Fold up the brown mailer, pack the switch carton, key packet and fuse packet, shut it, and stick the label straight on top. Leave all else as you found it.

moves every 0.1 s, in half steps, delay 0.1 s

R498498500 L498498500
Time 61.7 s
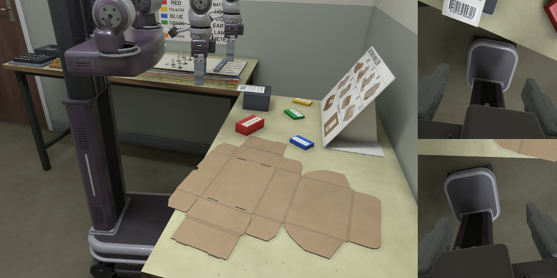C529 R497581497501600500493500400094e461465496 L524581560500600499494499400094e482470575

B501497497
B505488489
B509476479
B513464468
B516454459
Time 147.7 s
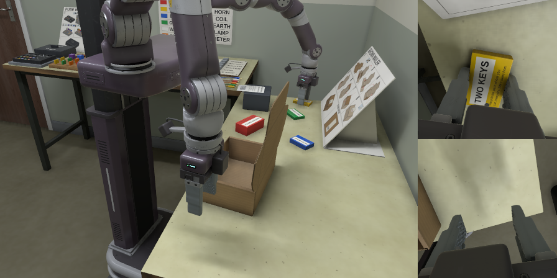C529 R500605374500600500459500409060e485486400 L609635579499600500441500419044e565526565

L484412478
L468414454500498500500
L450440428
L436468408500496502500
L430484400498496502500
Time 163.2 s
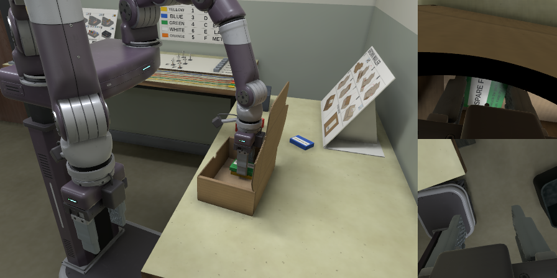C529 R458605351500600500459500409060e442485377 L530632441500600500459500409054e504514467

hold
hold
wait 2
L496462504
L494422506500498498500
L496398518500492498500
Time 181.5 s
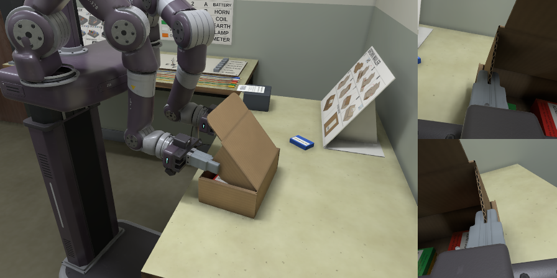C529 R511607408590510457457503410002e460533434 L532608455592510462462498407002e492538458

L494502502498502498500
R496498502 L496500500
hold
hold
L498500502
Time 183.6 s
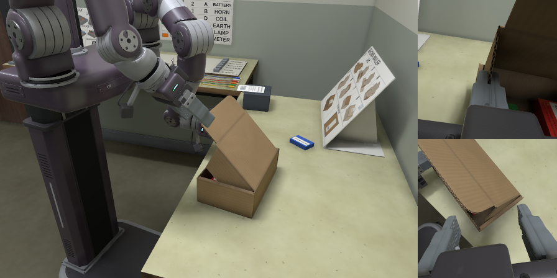C529 R498575409561575525557480420074e438470412 L531609456592505460460499408002e492542460

R580494560490460504500 L498500502
R580498562492462502503
R576498560494464500500
R570496554496468498500
R546496534496480498500
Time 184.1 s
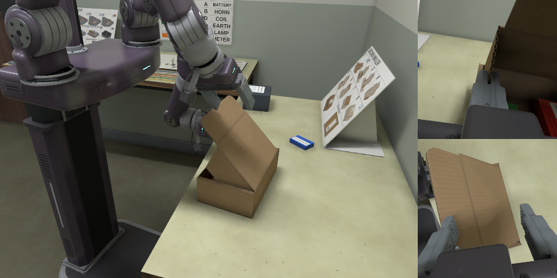C529 R519572423545581538584477450080e453471416 L531609456592505460460499408002e492542460

R518496514
hold
hold
R486512508
R474526514
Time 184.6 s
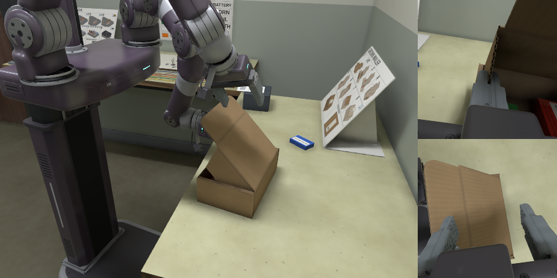C529 R525572428542581540587475458080e457473418 L531609456592505460460499408002e492542460

R472530516
R476530512
R478532510
R480534508
R482538508
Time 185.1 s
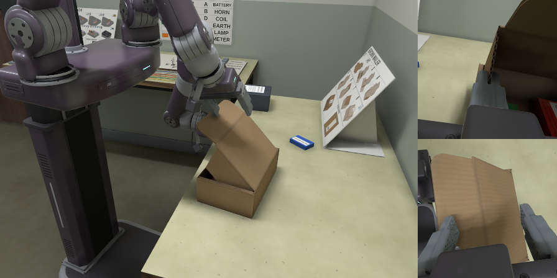C529 R519581431542581540587475458080e458476418 L531609456592504460460499408002e492543460

R484542506
R488542506
R490538504
R496534502
R504528498
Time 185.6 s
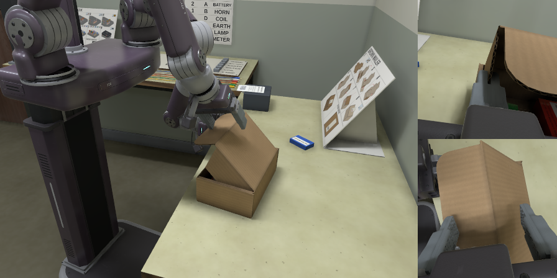C529 R517591432542581541587476458080e461482417 L531609456592504460460499408002e492543460

R506520498
R506512498
hold
hold
R494494502
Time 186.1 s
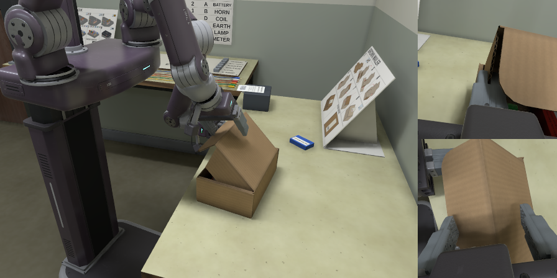C529 R518594431542581541588476458080e464486416 L531609456592504460460499408002e492543460

R490484504
R490480506
R492482504 L500498502500500502518
R496488504
hold
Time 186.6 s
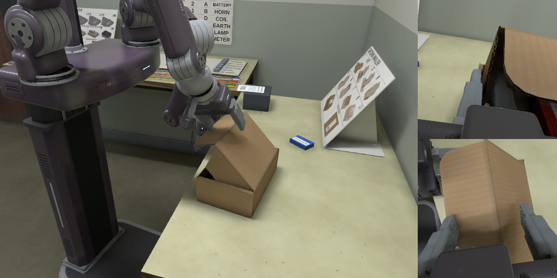C529 R516591432542581540588476458080e461483417 L531609456592505460460499408020e492542460

hold
hold
hold
L468500514510502518504
L442502534520504536500
L466496556526510536500
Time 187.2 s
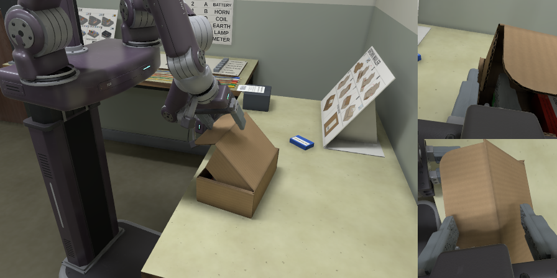C529 R516590432541582540588476458080e461482418 L529609457591511460460499409024e491540459

L508492568526520528494
L540488562522534524500
L554482548518546520491
L564472524514560518500
L568468504510570516492
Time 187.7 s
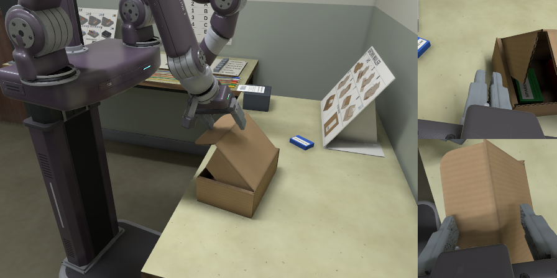C529 R516590432541582540588476458080e461482417 L533607471569546444435505424008e515520491

L568472490514576514500
L566482480518578514500
L562496462526576510500
L554512442532572504500
L548520428534568500500
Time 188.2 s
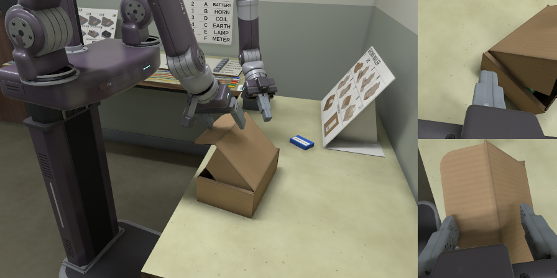C529 R516590433542582540588476458080e461482417 L551603464516562423402503482000e520501513

L544522424534566498500
L538526424534562498500
L530528420532556498500
L508534418530538496500
L480538416526516492500
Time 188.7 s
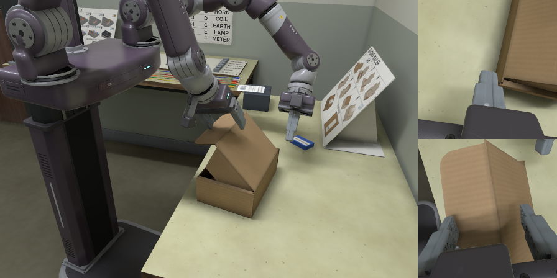C529 R516590433542582540588476458080e461482418 L561609444480580444407501536000e523518494

L464538418520504490500
L462534426516500490500
L472524450512500494500
L486510480
hold
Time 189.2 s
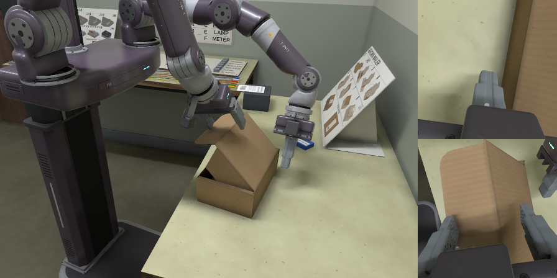C529 R516590432542581540588476458080e461482418 L554619424481591462410499543000e516528477

hold
hold
hold
L480508500500502498500
R498500500500500500488 L464518498
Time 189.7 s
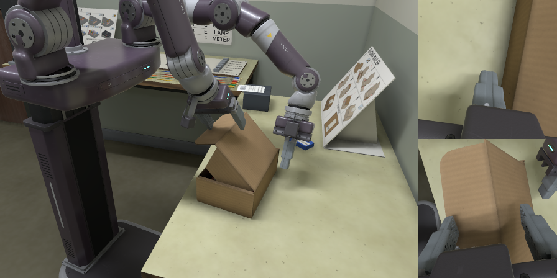C529 R516590432542581540588476458080e461482418 L554619424482591462410500543000e516528477

R498508502 L464516500500502500500
R498516502500502498503 L476508504
R502518500 L488502504
R508518498 L492500502
R510520496
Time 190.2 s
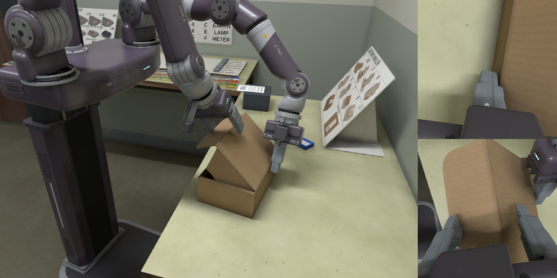C529 R516593432542581540587476458071e462484417 L548622424482591462410500544000e515524475

R512522496500502500505
R512526496
R512528496498500498495
R510524496496500492500
R508520496494500486493
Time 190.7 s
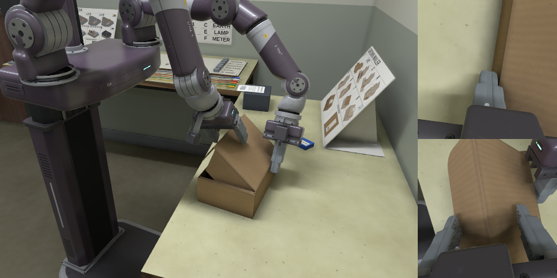C529 R519600431541582540587477457071e466490416 L548622424482591462410500544000e515524475

R504516498492502484500
R502518500492502482495
R498518502490500480500
R490520504490500480500 L496500502
R484518506490500482500
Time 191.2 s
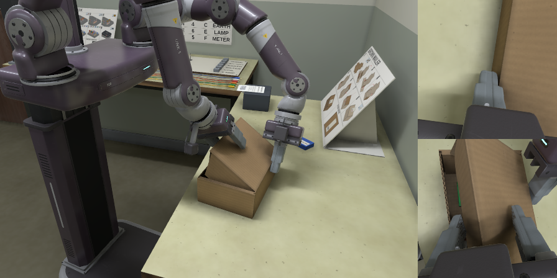C529 R520605431553577535583462459060e465496417 L548622424482591462410500544000e515524475

R480516508492500486500
R478512508498502500500
R478508510506500514518
R478514512510500520500
R480518512510500518510
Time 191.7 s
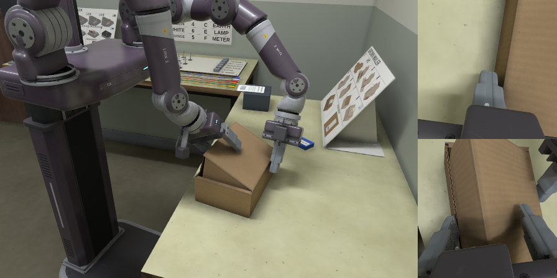C529 R516609433557575533581456461078e462500419 L548622424481591462410500544000e515524475

R476524512508500518500
R480524510508500518500
R486522506
R490522504
R494520502
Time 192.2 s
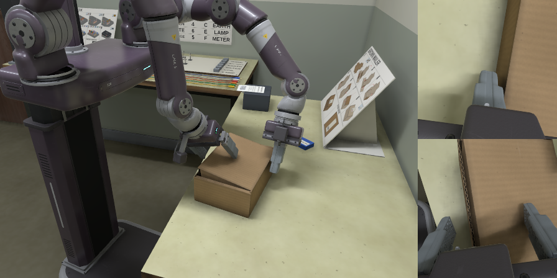C529 R512614434547580538585469458088e466502417 L548622424481591462410500544000e515524475

R494516502
hold
hold
hold
R496490502 L512466514496500502500
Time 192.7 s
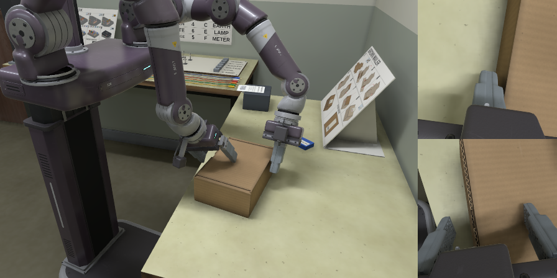C529 R512617435547580538585470458088e467505417 L548622424481591462410500544000e515524475

R494478502 L528434532490500504500
R494468504 L538414548488498504500
R494466506 L536410562486498502500
R494462504500498500500 L526420582484494496500
R494460498498496500492 L510436598484490488510
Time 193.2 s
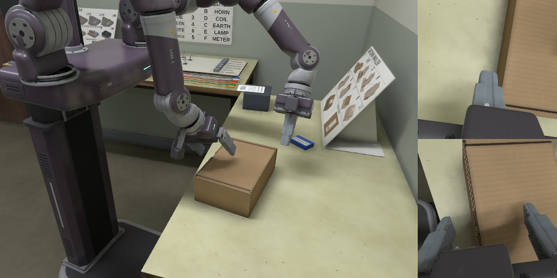C529 R511612435547580538585470458088e465499418 L555606433480587455410502543000e518513484

R492460490496492496500 L492452606486488482507
R492462484492490492484 L476464608488486478500
R496468476488486490500 L456478602492484472507
R498476470486482488491 L438490596496484468514
R498484466486480486500 L430498596500484468500
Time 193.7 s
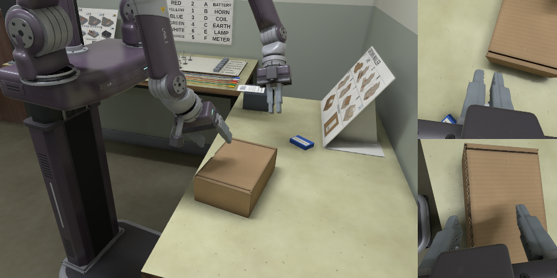C529 R509602432548580536587464467070e460491417 L553595461502582443408524530011e513490503

R498488466486480486490 L432502600502484468503e470468558
R500486466486482486500 L452504608504486470500e482486566
R500486466486482488490 L476508618506486472500e492500576
R500488466486482488500 L496512622510488474500e496510582
R500486468486482486491 L508512624512488476503
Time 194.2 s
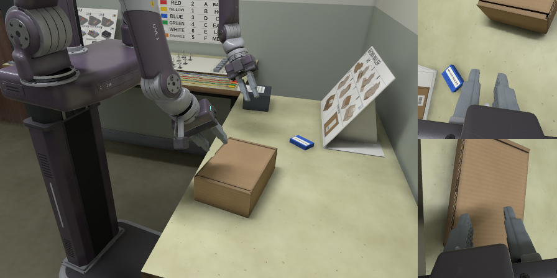C529 R509598421551579535585449490041e456489412 L539596493536577448416551518021e506483521

R498486466486482486500 L512512626512488478500
R498488466486482486490 L512512626510488478500
R498488468484482486500 L512512626510488476500
R498486468484482488491 L514510626512488476503
R498486466486482488500 L514510626512488476500
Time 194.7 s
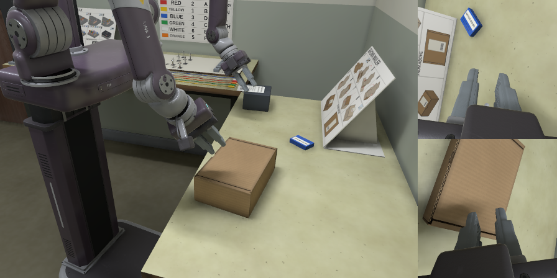C529 R509595413555577533579439510022e452488408 L543599523554573458425565515024e503488545

R498488468488484488495 L512508626512488476500
R498490470488486488500 L512510626512486478500
R500490472488486490494 L512510626512486478503
R498490476490486490500 L510508614510488478500
R498492480492490492500 L506506596508490482500
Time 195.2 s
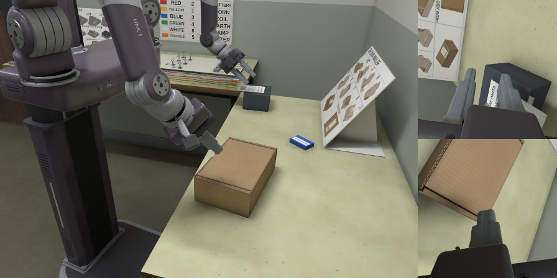C529 R509592404558575532568434531000e449488404 L547602560574562472440579515030e495498566

R498494488494494496500 L502502558506494490500
R498498494498498498500
hold
hold
hold
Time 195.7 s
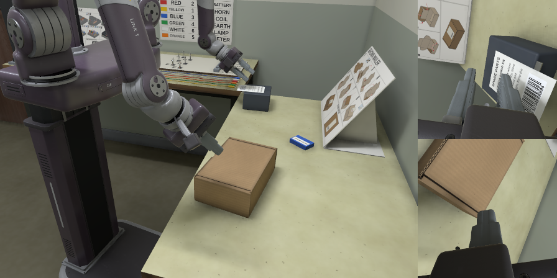C529 R509591402559574532565433536000e448488403 L547603570578558477445582516030e491502572

hold
B496501502
B484502509
B470504517
B464505520
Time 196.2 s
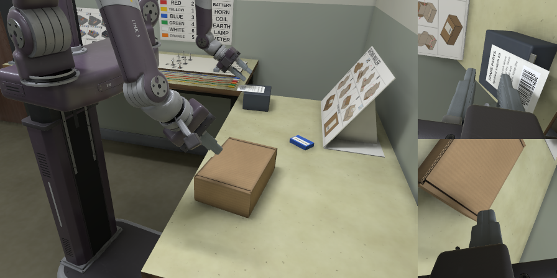C529 R509592404558574533565433536000e447488405 L545603572578558478444581516030e488502574

R488492506 B469504517
L500498500 B483502509
hold
hold
hold
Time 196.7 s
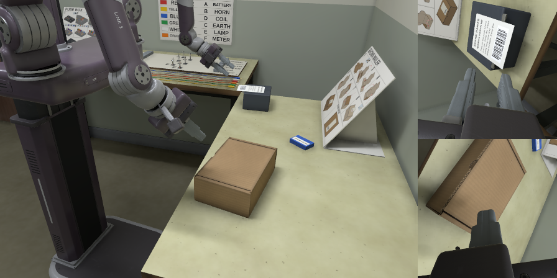C529 R500591416557574536563433540000e440488413 L529603585580557481444582513030e473502584

hold
hold
hold
hold
hold
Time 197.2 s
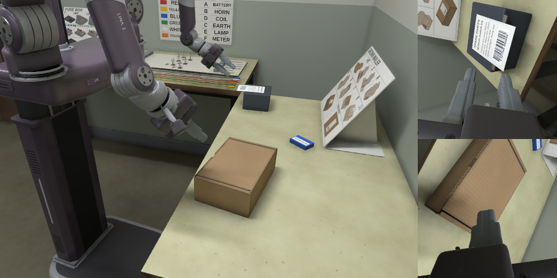C529 R500591416557574536563433540000e440488413 L529603585580557481444582513030e473502584

L506524484494500478500
L510548474490498454500
L510560474488496446500
L512556474488496448500
L526540474492498464500
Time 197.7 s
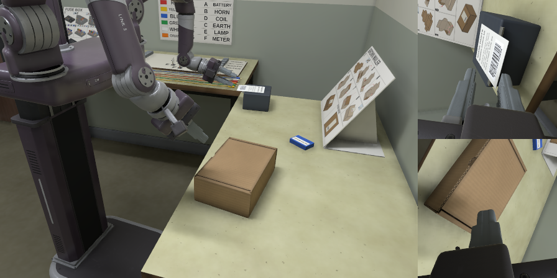C529 R501591416557574536563433540000e440488412 L532613581593530479470595506030e475523589

L540520476498498482494
L534504484500498492500
L516500494500498498475
L504498498
L500500500500500500500
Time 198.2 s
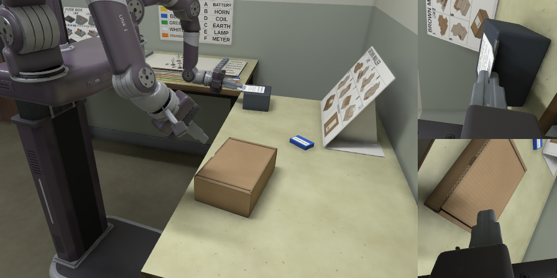C529 R501591415557574536563433539000e440488412 L540617577596518479483598504000e480539586

hold
hold
hold
R502500496 L474490504
R508502494 L446478510
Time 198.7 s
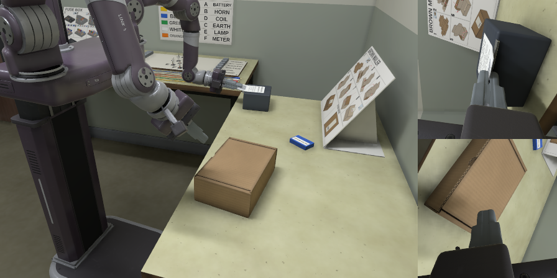C529 R501591416557574536563433539000e440488412 L540617577596517479484599504000e480539585

R510502492 L414464518
R510500490 L398454516
R512502488500502500500 L402436488
R516504488 L420424454
R522506484 L456442414498504498500
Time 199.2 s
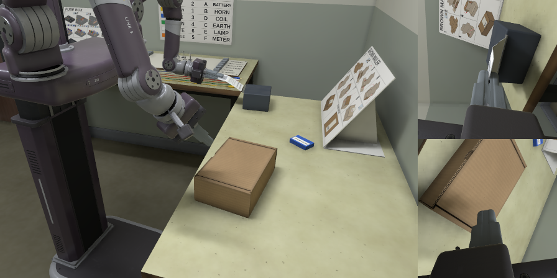C529 R504592414557574536563433539000e442490411 L519607579596518480482598504000e464528594

R522508482500502500500 L486470382498508498500
R526508482 L504488368500508498500
R528506482 L508496366500508498500e582530442
R528506482500502498500 L506498366498510498500e598536424
R528506480 L504498366498508500500e610536390
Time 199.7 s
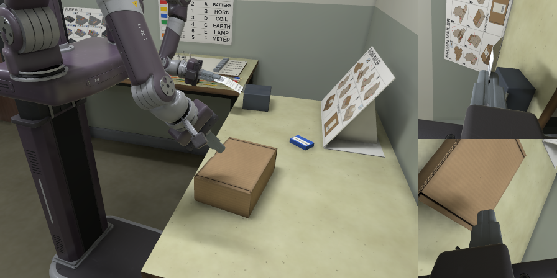C529 R512594409557574535564433539000e447493409 L515600546595518474483598505000e472526585

R528508480500502500500 L504498366500508500500
R528508480500502500500 L506498368500508500500
R528508480 L502500378500508500500e554504280
R526506480500502500500 L498498424e508492348
R514502488 L496494474
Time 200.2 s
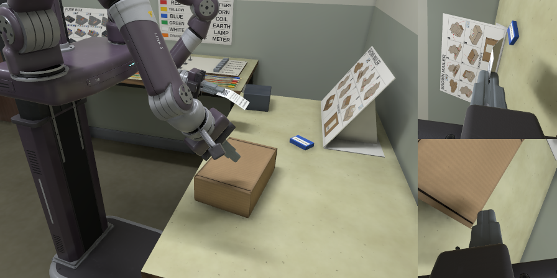C529 R520597404557574535564433537000e451498406 L517600512593518467483598506000e498531541

hold
hold
hold
hold
hold
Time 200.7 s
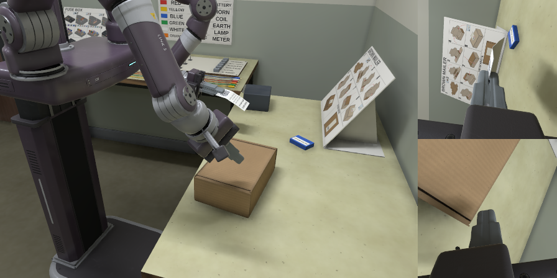C529 R521597403558574534565433537000e453500405 L517600511593518467483598506000e497531534

R504500496 L520500472500506498500e494484458
R510500494 L544500444500510498500e486466422
R512502492500502500500 L558498422500514500500e482458410
R514502490 L556496412502514500500e486464412
R514502490 L532496402502510500500
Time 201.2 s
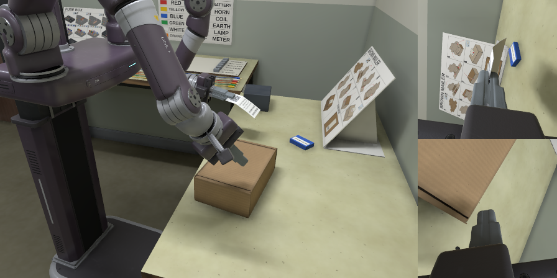C529 R523598402558574534565433537000e453501405 L525600501591517461485599506000e495526521

R516502490498502498500 L506498396500506502500
R516502490 L484498394
R514504490 L472498394502502500500
R516502490 L466498396
R514502492500502500500 L468498398
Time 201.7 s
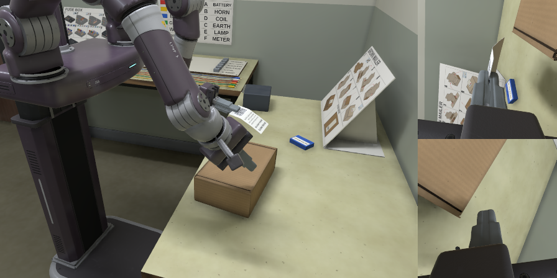C529 R528599399558574533565433537000e456504404 L527599473589517457485599508000e485522491

R514502494 L470498406
R512500496 L474498420
R506500498 L484498454
L494498486
hold
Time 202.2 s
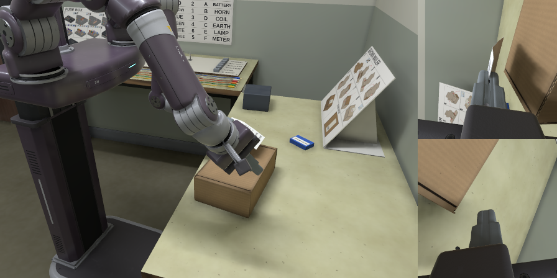C529 R532600396559574532565433536000e457507403 L520599450589517457485599508000e469521474

hold
hold
hold
R498496504 L500498504
hold
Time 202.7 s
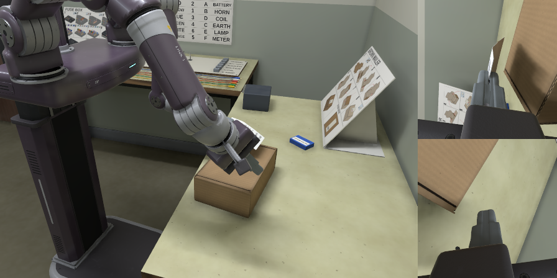C529 R532600396559574532565433536000e457507403 L520599450588517457485599508000e469521474

hold
hold
hold
R506506528 L496504480
R514514554 L494508460
R518518568 L494510448
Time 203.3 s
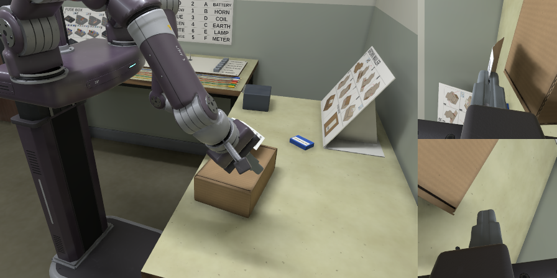C529 R532600399559574532565433536000e458507404 L520600448588517457485599508000e469521473

R520516570 L494510444
R518516568 L494508446
R516516564 L492510454
R508516554 L492520474
R500516544 L494530492
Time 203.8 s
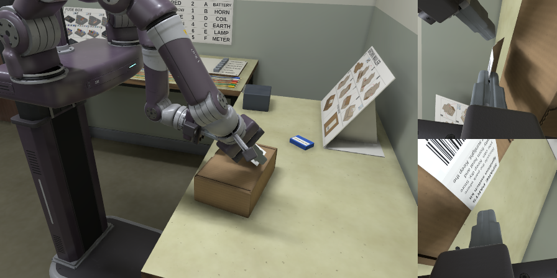C529 R538606416559574532565433536000e463510414 L518603434589517457485599508000e463525466

R496518536 L490536504
R492520530 L488534508
R490518520 L490528508
R492512510 L492520506
R494514504 L496510504
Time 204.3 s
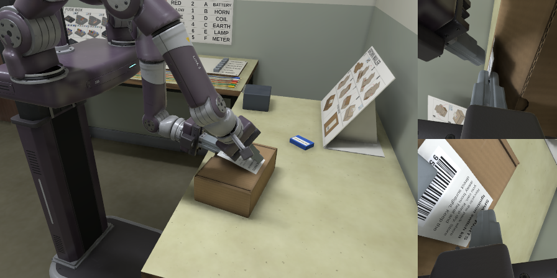C529 R537611425559574532565433536000e463513419 L516612434588517457485599508000e462533465

R496516502 L498502502
R496516502
R498512502
R498512502
hold
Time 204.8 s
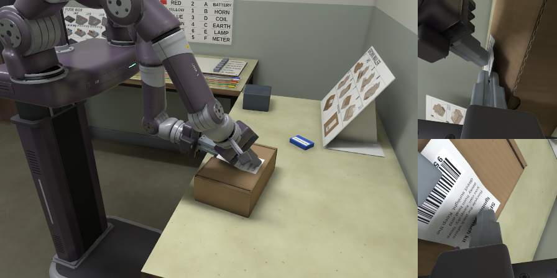C529 R537614425559574533564432536000e464516419 L516613434588517457485599508000e462535465

hold
hold
L498496502500500500512
L494494504
L482492510
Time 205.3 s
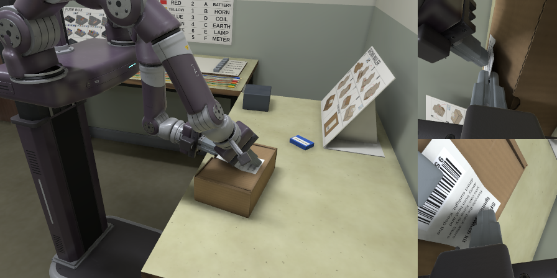C529 R537614425559574533564432536000e464516419 L516613434588517457484598508000e462535465

L468492520
L452492536
R496506504 L448488554500500500520
R486494508 L472482574504500506500
R474480514 L502474588506500512520
